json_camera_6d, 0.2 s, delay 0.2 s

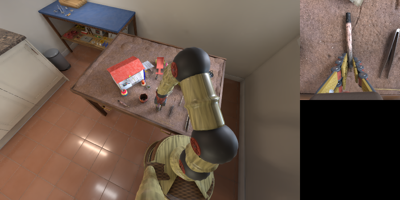R 83 76 988, 0 47 88, 95 28 -15, 14. Base. Head 4 62. Camera 933, 0 -47 -88
{"arm": {"position": [0.083, 0.076, 0.988], "rotation": [0.317, -0.838, 0.445, 0.949, 0.280, -0.147], "gripper": 0.014}, "base": [0.000, 0.000, 0.000], "head": [0.074, 1.082]}

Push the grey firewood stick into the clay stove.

{"arm": {"position": [0.083, 0.071, 0.979], "rotation": [0.312, -0.838, 0.448, 0.950, 0.277, -0.142], "gripper": 0.009}, "base": [0.000, 0.000, 0.000], "head": [0.073, 1.080]}
